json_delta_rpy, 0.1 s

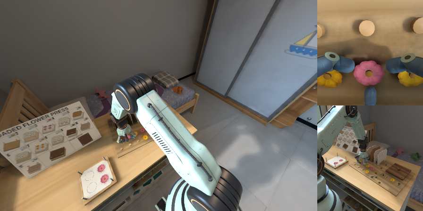R 506 96 14, -1 0 -100, 65 76 -1, 47, tips 0 -32 133, 27 16 132, -27 16 132. Base. Camera 37 161 751, 57 -43 -70, -60 -80 0

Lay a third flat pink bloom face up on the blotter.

{"arm": {"grip": 0.29, "thumb": {"thumb_x": 0.0, "thumb_y": 4.1, "thumb_z": 0.0}, "index": {"index_x": -3.7, "index_y": -2.8, "index_z": 0.1}, "middle": {"middle_x": 3.7, "middle_y": -2.8, "middle_z": 0.0}}}
